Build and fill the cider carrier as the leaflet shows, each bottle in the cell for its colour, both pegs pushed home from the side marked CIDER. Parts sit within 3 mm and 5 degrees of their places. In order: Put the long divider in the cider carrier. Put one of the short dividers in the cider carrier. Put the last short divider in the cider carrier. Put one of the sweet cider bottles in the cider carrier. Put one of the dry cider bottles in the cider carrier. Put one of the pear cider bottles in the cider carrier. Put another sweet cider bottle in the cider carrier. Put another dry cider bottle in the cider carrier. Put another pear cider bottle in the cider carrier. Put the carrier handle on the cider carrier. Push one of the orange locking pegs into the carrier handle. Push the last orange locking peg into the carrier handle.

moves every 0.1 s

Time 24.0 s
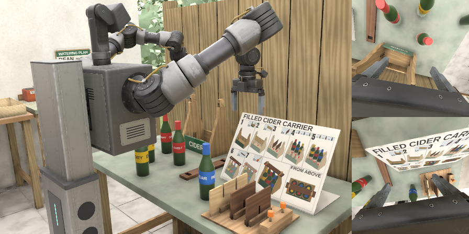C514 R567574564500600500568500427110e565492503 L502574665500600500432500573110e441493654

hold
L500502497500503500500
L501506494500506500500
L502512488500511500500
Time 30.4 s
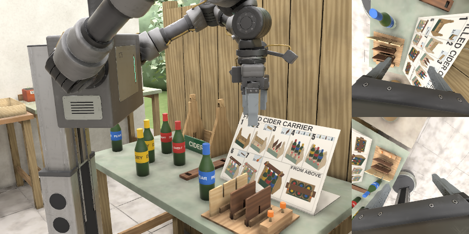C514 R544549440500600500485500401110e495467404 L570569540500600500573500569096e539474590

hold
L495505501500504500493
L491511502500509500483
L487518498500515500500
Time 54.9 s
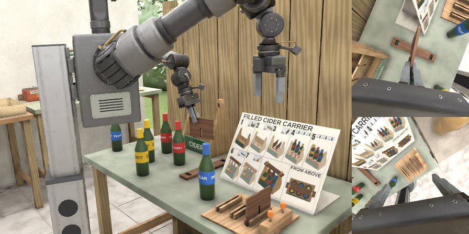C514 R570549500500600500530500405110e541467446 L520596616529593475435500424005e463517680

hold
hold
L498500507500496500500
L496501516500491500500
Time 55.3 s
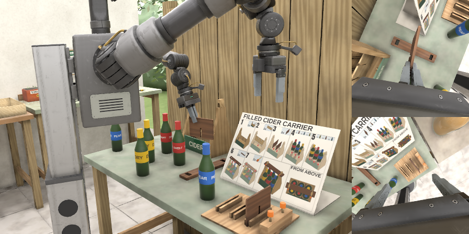C514 R570549500500600500530500405110e541467446 L519596617529593476438500422005e463517680

L493501528500486500500
L491501535500483500500
L490501538500481500500
L491502539500480500500
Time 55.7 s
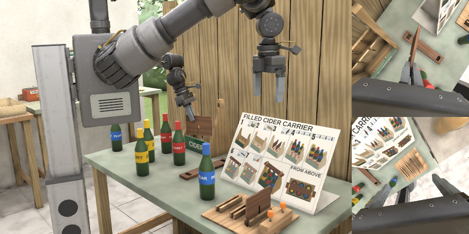C514 R570549500500600500530500405110e541467446 L516596631534593483457499410005e453518684

L492502538500480500500
L493502537500480500500
L495502537500480500500
L497503535500480500500
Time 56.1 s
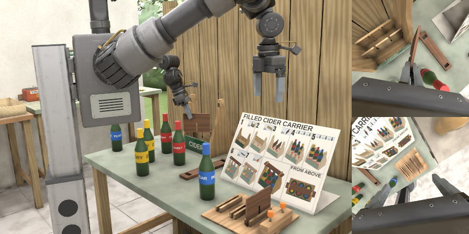C514 R570549500500600500530500405110e541467446 L515597645537593492482499402005e443518687

L500503532500480500500e491498501
L503503529500480500500e497496500
L507503527501480500500
L508503525501480500500
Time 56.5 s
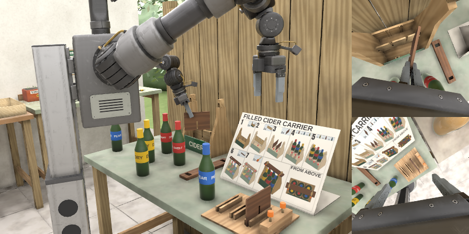C514 R570549500500600500530500405110e541467446 L516599656538593502508499400005e441518687

L509504524500480500500
L510504523500480500500
L510504522500480500500
L511504522501480500500
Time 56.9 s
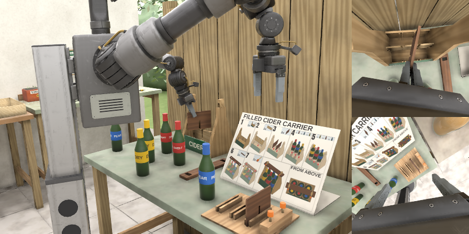C514 R570549500500600500530500405110e541467446 L520600665536593512535499406005e444518686

L511503521500480500500
L511503520500481500500
L509503517500483500500
L507502513501487500500
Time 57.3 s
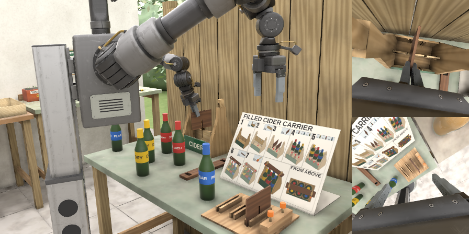C514 R570549500500600500530500405110e541467446 L524602672531593520556499417005e450519685

L504501507
hold
hold
L499500500500500500500
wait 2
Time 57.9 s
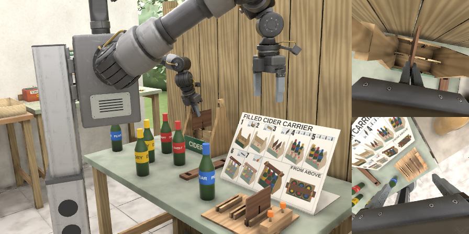C514 R570549500500600500530500405110e541467446 L525602673531593522559499420005e452519684

L500505500
L500510501
L500513501
L500513501
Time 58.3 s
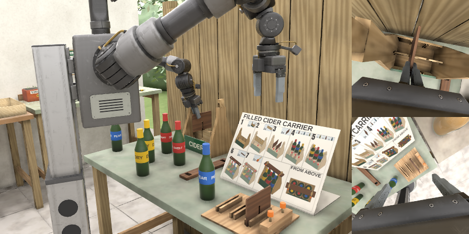C514 R570549500500600500530500405110e541467446 L525605674530593522559499420005e452520684

L500513500
L500512500
L500512499
L500513499
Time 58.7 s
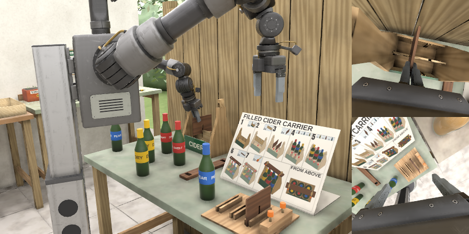C514 R570549500500600500530500405110e541467446 L525610674531593522559499420005e453523684

L499516499
L500519500
L499524500e505509497
L500527500
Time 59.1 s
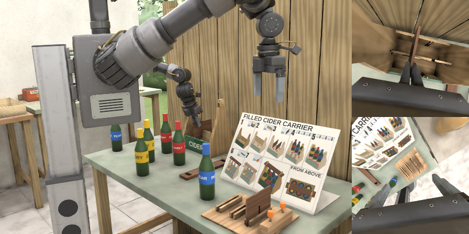C514 R570549500500600500530500405110e541467446 L525617673530593522559499420005e454526683

L500528500
L500526500
L500520500
L500513500
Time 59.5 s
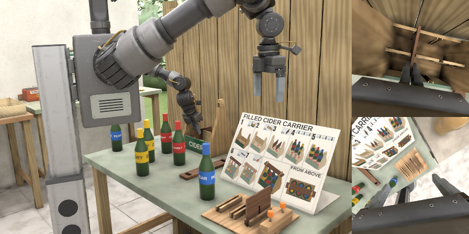C514 R570549500500600500530500405110e541467446 L525627674530593522559499419005e455531682

L500506500
hold
hold
L499502500
hold
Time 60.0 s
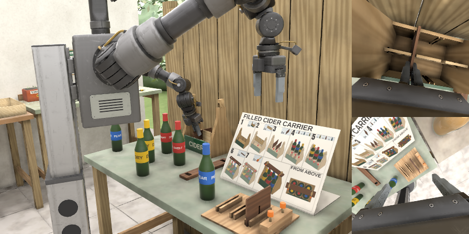C514 R570549500500600500530500405110e541467446 L525628674531593522559499419005e456532682

L500500500
hold
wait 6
R499512499499498502500 L500500500500500500515
R499525498499495504492 L500498500
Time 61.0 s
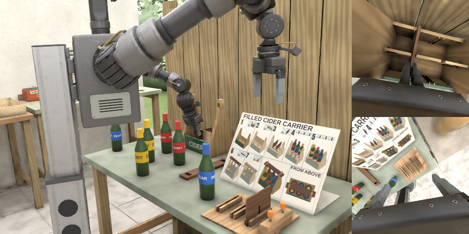C514 R569551500498600499531500405110e541468447 L525628674531593522559499419006e456532682

R498542497498492506500 L500488500
R499551496497491507466 L500475500
R498558495496490508500e518530516 L500460500
R497558495496489509460 L499451499
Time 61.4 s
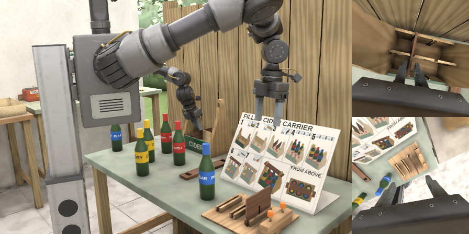C514 R569571498489599495543500410070e548478450 L525618674531593522559499419020e454528683

R497558495496489508473 L499445495
R497558495495489508469 L499444490
R498559494495489507500 L499445481e506470500
R498558494495489507500e511537529 L498447473e513462497
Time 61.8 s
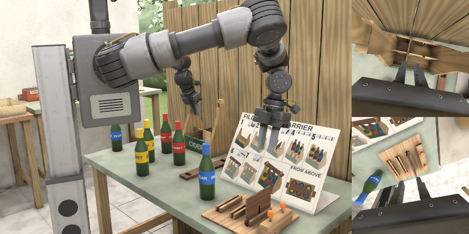C514 R568593496479597486556500417032e554492459 L524597669531592522559499419020e453518684

R498558494495490507500e510542528 L497448468e517452492
R498554495494490507500e508545528 L497447466e518445489
R498548495495491506500e505543525 L496447466e517440484
R499537496496493504500e502531521 L497448467e515438480
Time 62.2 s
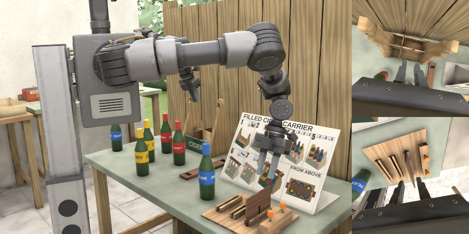C514 R567613495472593477566501425032e558509470 L523577656531592522559499419020e458498680

R499520497 L496456472e511444479
R499508499 L497465478500499501500e507456482
L497481487
L499492495
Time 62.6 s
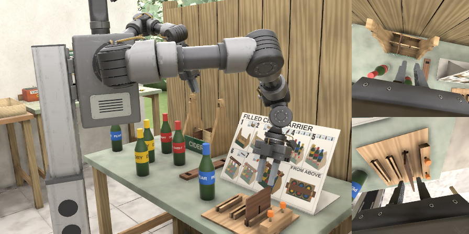C514 R567617494472593475567500426032e558513473 L522565649531592523560500420020e461481674

hold
hold
hold
R499506500500499500500
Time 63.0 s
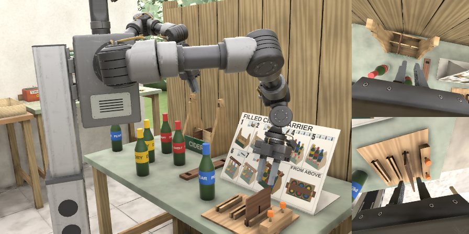C514 R567617494472593475567500426032e558513473 L522565649530593522560500420020e461481674

R498514500
R498521501
R500522501e500523502
R500521501
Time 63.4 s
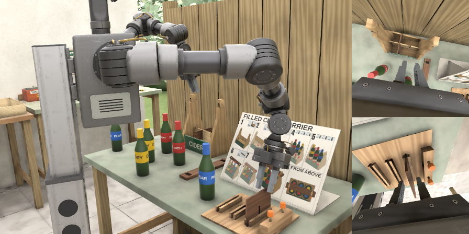C514 R566624495472593475568500426032e558518474 L522565649530593522560500420020e461481674

R500519500
R500512500
R500505500
hold
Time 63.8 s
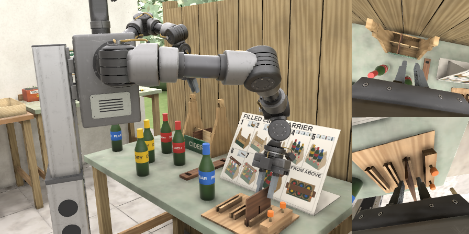C514 R567629495472593475568500426032e558523475 L522565649530593522560500420020e461481674

R499500500500499500468
hold
R500500499500500500500
hold
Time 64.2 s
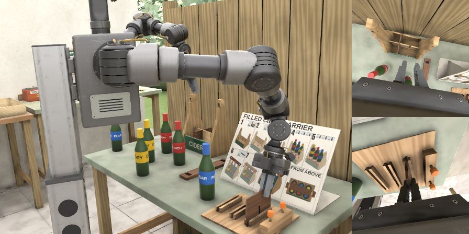C514 R566629494473593474568500427006e558523475 L522565649530593522560500420020e461481674

R500500500
hold
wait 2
R500491500
R500481500500499500500
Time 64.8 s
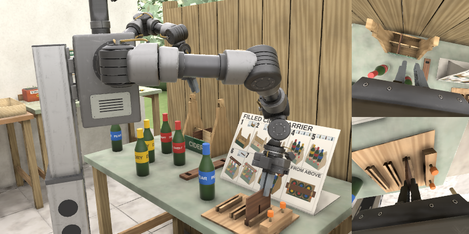C514 R566627495473593475568500427005e558523475 L522565649530593522560500420020e461481674

R499473503500496500500
R496472506500492500500
R494474510500486500500
R493475513500482500500
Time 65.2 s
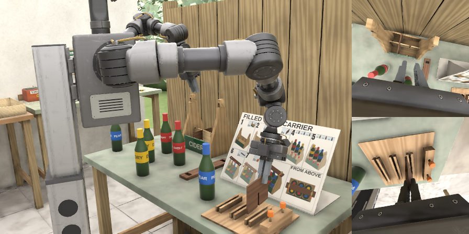C514 R565617497476593472577500436005e558515474 L522565649530593522560500420020e461481674

R493476515500480500500
R493476515499480500500
R492476515499480500500e495475520
R493476515500480500500e495477517
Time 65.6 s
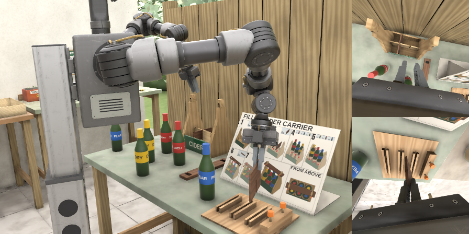C514 R563608503485593466591500459005e557507480 L522565649530593522560500420020e461481674

R493476515500480501500e494476516
R493476515500481501500
R492476516500480500500
R493476516500480500500
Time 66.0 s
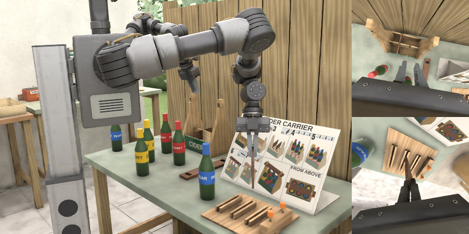C514 R560600508493593464598500480005e555498486 L522565649530593522560500420020e461481674

R493476516500480500500
R493477515499481500500e489474517
R494480513500484500500e487472518
R495485510500488500500e489477514
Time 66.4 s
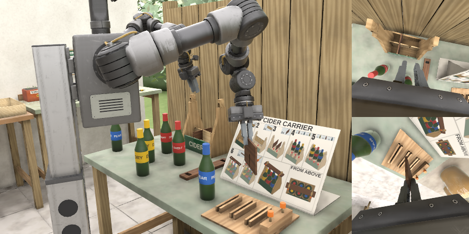C514 R558590515503593463600500508005e551488493 L522565649530593522560500420020e461481674

R497492505
R499497502500497500500
hold
hold
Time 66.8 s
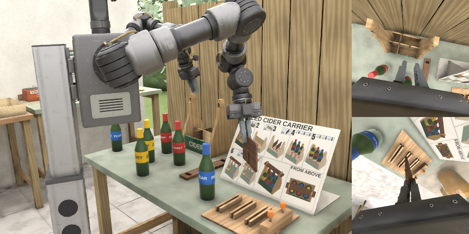C514 R557589516504593463599500512005e549485494 L522565649530593522560500420020e461481674

hold
B500500502
B500500509
B500500520
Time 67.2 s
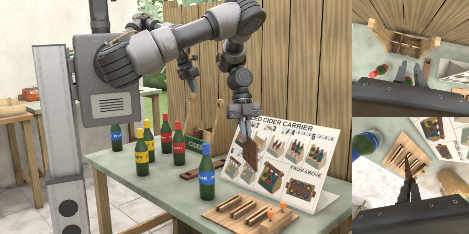C514 R558589517505593463599500513005e550485495 L520565650530593523561500421020e460481674

L499500500 B500500531
R499499502 B500500541
L498500502 B500500550
B500500558
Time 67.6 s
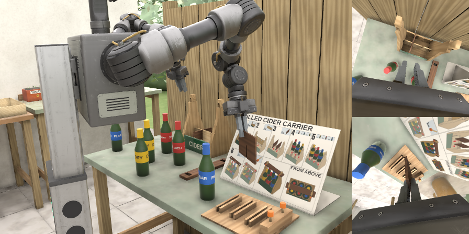C514 R558589534509593464597500525005e552485509 L504565661527593526570500429020e443481677

B500500566
L499500500 B500500572
R500500501 B500500577
L498500500 B500500581
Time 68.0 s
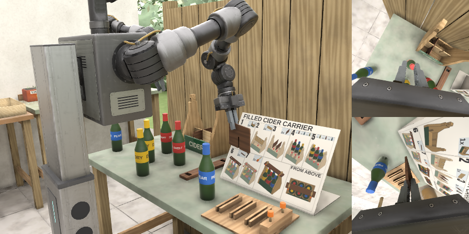C514 R553589561517593467589500545005e553485534 L474565674521593531584500445020e413481677

B500500585
R499499500 B500500585
B500500585
B500500584
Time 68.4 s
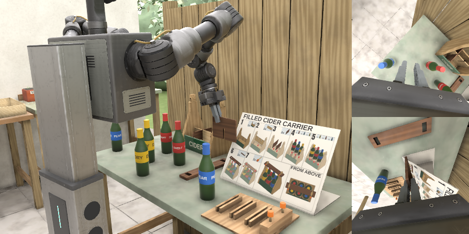C514 R541589591524593472576500565005e547485565 L437565681513593535594500467020e377481669

B500500581
B500500578
B500500573
B500500565
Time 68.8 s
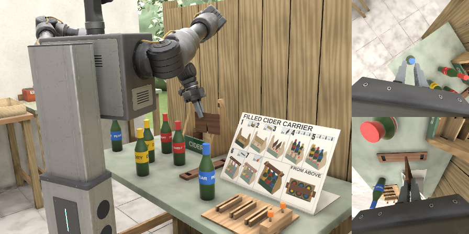C514 R524589614530593477560500580005e536485590 L403565680505593537599499488020e346481654

L501499499 B500500556
R501500499 L502499499 B500500548
R502500499 B500500538
R502500499 L502500500 B500500529
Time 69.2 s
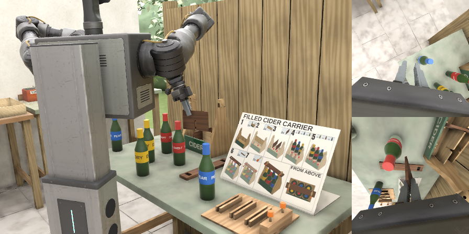C514 R512589625533593482549500587005e526485605 L384565675500593538600499501020e329481642

B500500518
R501500499 B500500509
L502499500
R502500499
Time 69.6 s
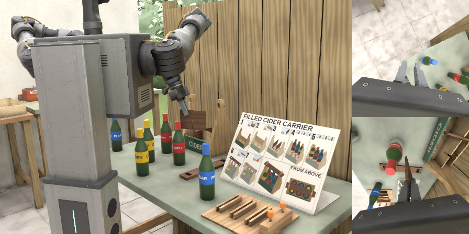C514 R510589627533593482547500588005e523485608 L380565674499593538600500503020e325481638

hold
L500500500
hold
hold
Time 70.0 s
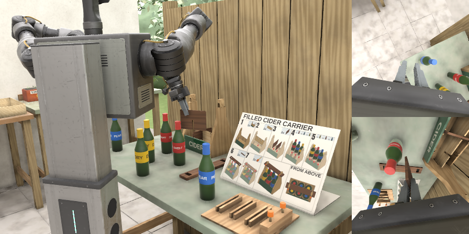C514 R510589627533593482547500588005e523485608 L381565674499593538600500503020e326481639

R500501506500496500500
R501503512500491500500
R503505520500485499500
R505506523500482499500
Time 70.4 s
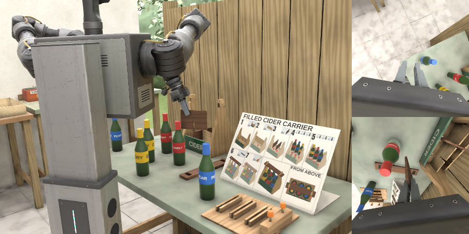C514 R511590632535593487535500594005e521486609 L381565674499593538600500503020e326481639

R506507526500479499500
R507507526500479500500
R508507526501479500500
R510507525501479500500e507509501
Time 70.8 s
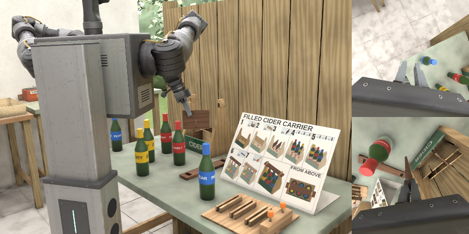C514 R514593642538593497508500600005e519488610 L381565674499593538600500503020e326481639

R513508522501479500500e512510500
R517508520500479500500e518511498
R521508519500479500500e520511497
R521508517500479500500e526514495
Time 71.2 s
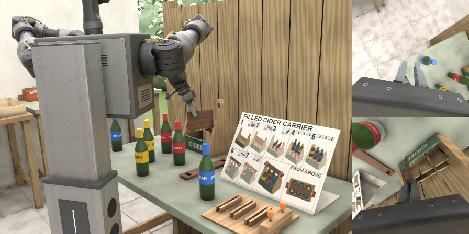C514 R521596650537593507480501598005e525492610 L381565674499593538600500503020e326481639

R523508516501479500500e529514493
R524508516501479500500e531514491
R524509515500479500500e531516490
R524508514500480500500e530515489
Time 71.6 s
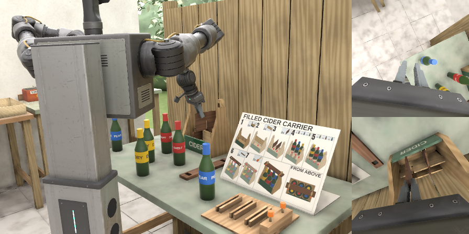C514 R530600656534593517454501589005e536498607 L381565674499593538600500503020e326481639

R520507512500483500500e527515489
R516505510501487500500e523514490
R509503505501492500500
hold
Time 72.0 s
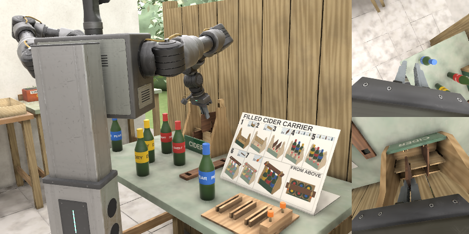C514 R536602659530593523440500580005e544503603 L381565674499593538600500503020e326481639

R500500500
hold
hold
R499505500
